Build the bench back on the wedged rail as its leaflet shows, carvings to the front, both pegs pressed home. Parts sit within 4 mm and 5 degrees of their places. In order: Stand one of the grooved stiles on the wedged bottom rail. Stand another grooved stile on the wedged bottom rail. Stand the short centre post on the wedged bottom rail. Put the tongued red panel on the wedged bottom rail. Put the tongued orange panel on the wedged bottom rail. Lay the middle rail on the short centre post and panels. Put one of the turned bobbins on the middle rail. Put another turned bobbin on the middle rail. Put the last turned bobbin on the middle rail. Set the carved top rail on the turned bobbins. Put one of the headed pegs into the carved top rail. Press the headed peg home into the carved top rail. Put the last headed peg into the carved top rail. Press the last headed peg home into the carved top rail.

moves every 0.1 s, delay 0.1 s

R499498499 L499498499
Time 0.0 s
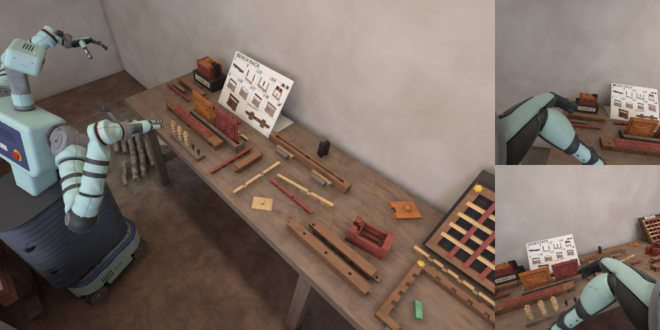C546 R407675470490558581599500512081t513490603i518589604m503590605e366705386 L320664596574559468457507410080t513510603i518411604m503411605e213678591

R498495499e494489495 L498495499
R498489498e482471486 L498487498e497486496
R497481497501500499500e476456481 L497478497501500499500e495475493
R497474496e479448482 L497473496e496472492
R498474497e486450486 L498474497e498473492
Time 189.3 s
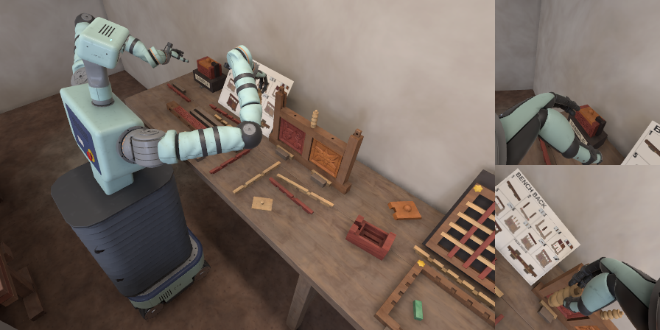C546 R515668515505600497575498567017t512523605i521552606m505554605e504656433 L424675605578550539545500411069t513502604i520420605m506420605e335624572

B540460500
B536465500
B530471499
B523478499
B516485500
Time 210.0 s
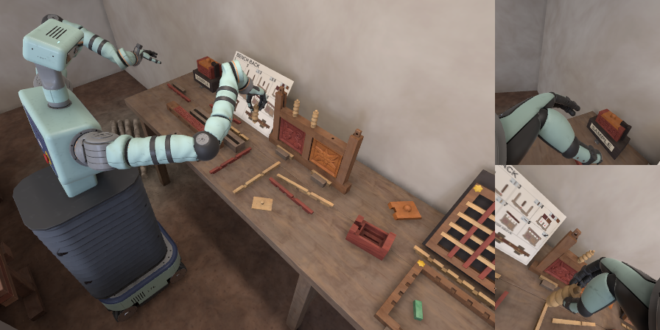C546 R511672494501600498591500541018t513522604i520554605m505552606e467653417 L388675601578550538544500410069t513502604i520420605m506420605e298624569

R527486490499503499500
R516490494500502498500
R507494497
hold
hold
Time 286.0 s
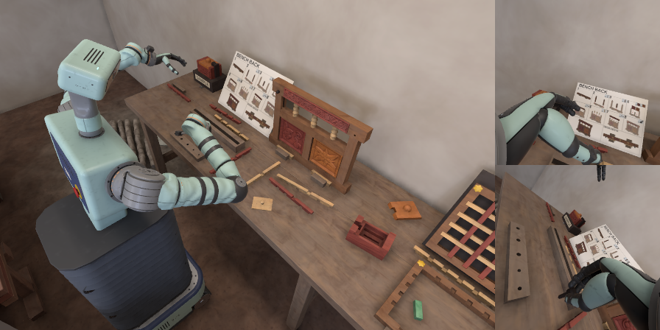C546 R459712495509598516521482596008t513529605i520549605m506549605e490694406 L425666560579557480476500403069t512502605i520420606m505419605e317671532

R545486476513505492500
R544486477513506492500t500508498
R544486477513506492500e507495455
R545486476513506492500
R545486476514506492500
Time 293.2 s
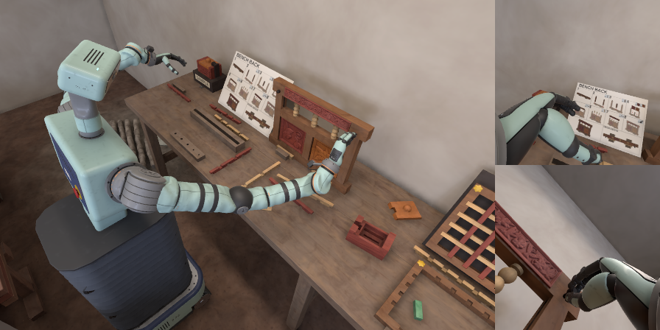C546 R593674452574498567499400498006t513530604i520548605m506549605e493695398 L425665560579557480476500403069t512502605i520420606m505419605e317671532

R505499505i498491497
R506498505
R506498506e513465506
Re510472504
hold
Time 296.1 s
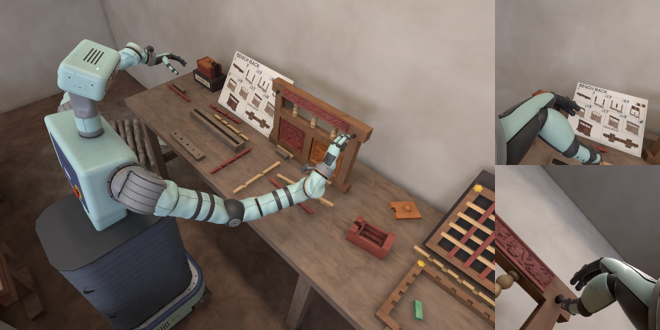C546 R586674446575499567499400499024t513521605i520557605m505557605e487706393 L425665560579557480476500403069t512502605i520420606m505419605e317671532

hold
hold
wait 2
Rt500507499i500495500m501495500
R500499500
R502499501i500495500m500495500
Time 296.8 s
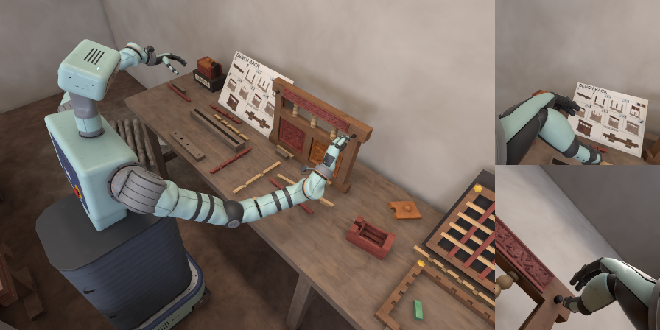C546 R585674446574498567499400499017t513525605i520554605m505554605e486707392 L425666560579557480476500403069t512502605i520420606m505419605e317671532

R502499502t500504500i500495500m500495500
R502498502i500495500m500495500
R503498502t500503500i500495500m500495500
R503498502500501501500t500504500i500495500m500494500
R503499502t500504500i500494500m500494500
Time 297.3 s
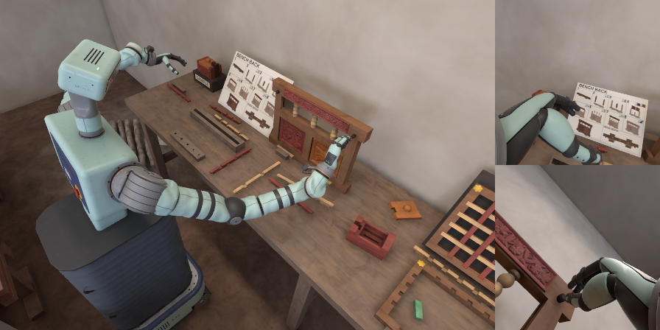C546 R587675447575498567499400498004t513531604i520547606m506547606e488704394 L425666560579557480476500403069t512502605i520420606m505419605e317671532

R502499502t499504500
R503498502t499504500
R503498502499500500500t500503499i499497499m500498499
R503499502t501507497i499495498m499496497
R504498503t500504499i499498499m499498499
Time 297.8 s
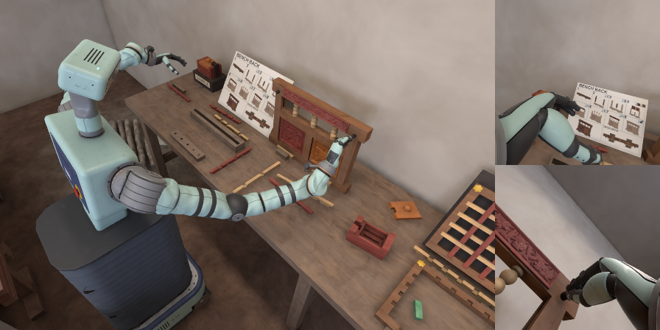C546 R589675449575499566500400499000t513534605i520542605m506542606e489702396 L425666560579557480476500403069t512502605i520420606m505419605e317671532

R504498504t500504499i499498499m500498499
R504499503
R504498503m500498499
R505499504
R505498504
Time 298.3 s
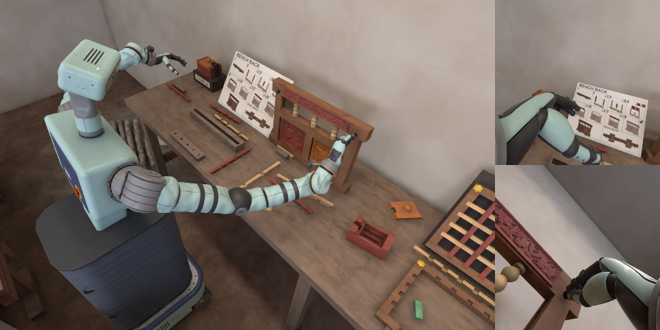C546 R592675452575499566500400499000t513535604i520542605m505541605e492696398 L425666560579557480476500403069t512502605i520420606m505419605e317671532

R505499504
R504499504t501506498i499497499m500499500
Rt501511496i499495498m500497499
R502500502t501514495i498493498m500496499
R500501500
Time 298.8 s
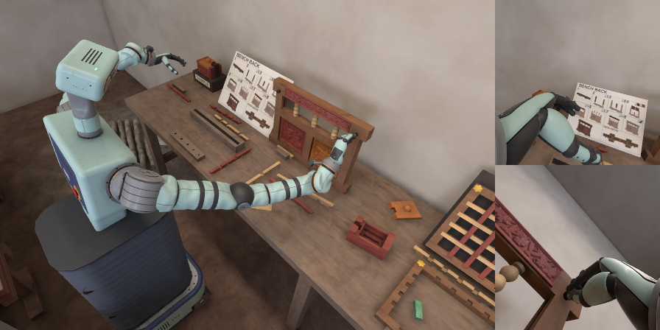C546 R593674452575499566499400499000t513535604i520541605m505539603e495691399 L425665559580557480476500403069t512502605i520420606m505419605e317671532

R497500498m499496499
R494499495t501511496i499494498m499497499
R490498492t501510496i499495498
R487497489t501509496
R485497487t500508497i498496499m500498499e487520495
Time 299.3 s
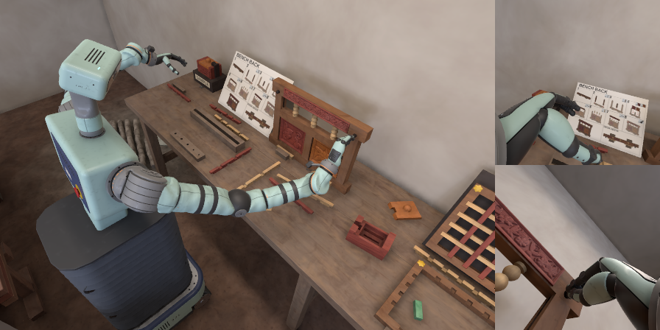C546 R591675451575500566500400500000t513536604i520540605m505540604e491698397 L425666560579557480476500403069t512502605i520420606m505419605e317671532

R485498488t501510496m499497498e488518495
R488499490t501511496i499496498
R493499494t501512496i498494498m499496498
R497499496t501512495
R498498498
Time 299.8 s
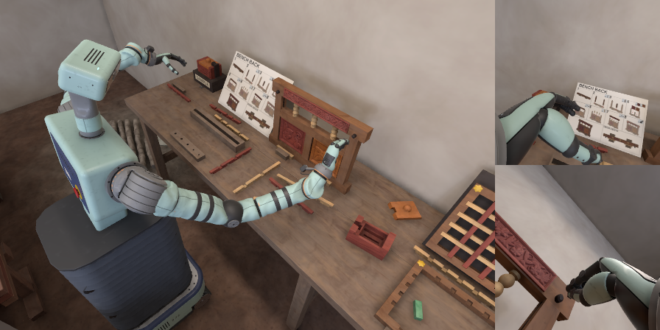C546 R585675446575500566500400500000t513537604i520541605m504540604e486707393 L425666560579557480476500403069t512502605i520420606m505419605e317671532

Rt501510496
Rt501503499i499497499m501499500
Rt500501499i500499499m501500500
Rt500501499
Rt500502499
R499498498i501501500m499500500
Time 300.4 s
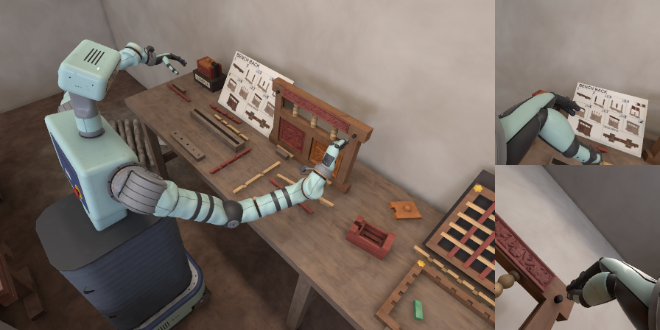C546 R585675446575500566500400499000t513535604i520541605m505541605e486707393 L425666560579557480476500403069t512502605i520420606m505419605e317671532

R496498496t499494501i503513503m500510502
R492499493t499476502i503527504m501528503
R485499487t500468501i501538501m500535501
R478498481t500470499i499528499
R473498477i498516498m500516498
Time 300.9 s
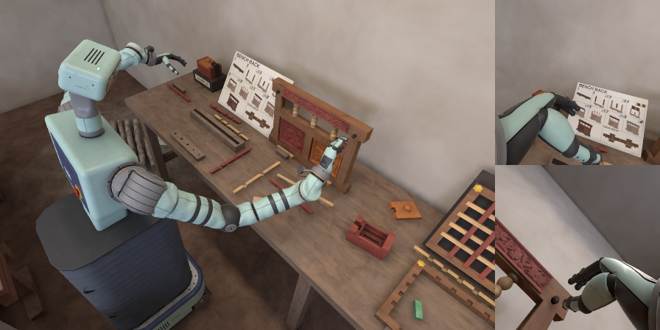C546 R582675442575500566500400500036t512516606i522563609m506565608e483711390 L425666560579557480476500403069t512502605i520420606m505419605e317671532

R470499474t501492499i498507498
R470499474i499507497
R473498477
R480498483
R488499489
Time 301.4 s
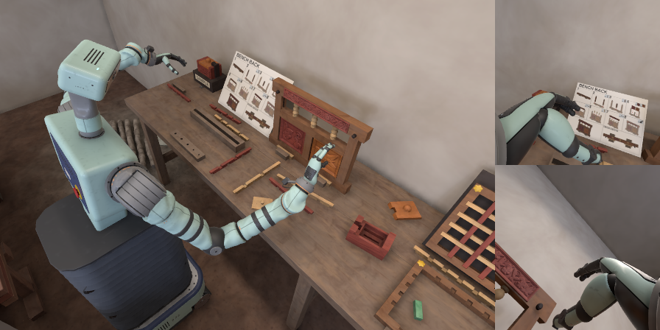C546 R567675429575500566500400500069t513498605i520578606m505580606e471722375 L425665560579557480476500403069t512502605i520420606m505419605e317671532

R494499494
hold
hold
hold
hold
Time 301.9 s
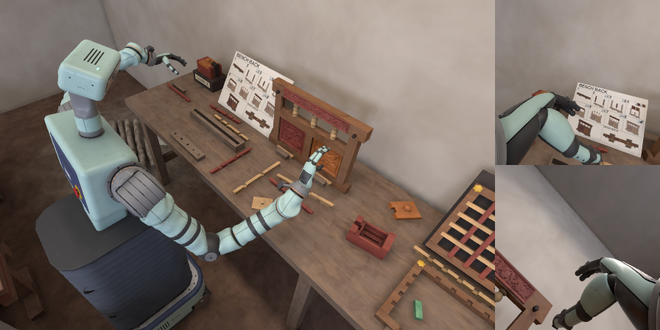C546 R563675426575500566500400500070t513498605i520581605m505581606e469724372 L425666560579557480476500403069t512502605i520420606m505419605e317671532

hold
hold
hold
hold
hold
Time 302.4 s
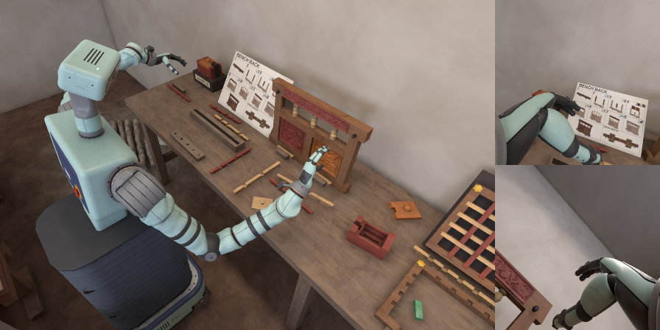C546 R563675426575500566500400499070t513498605i520581605m505581606e469724372 L425666560579557480476500403069t512502605i520420606m505419605e317671532

done
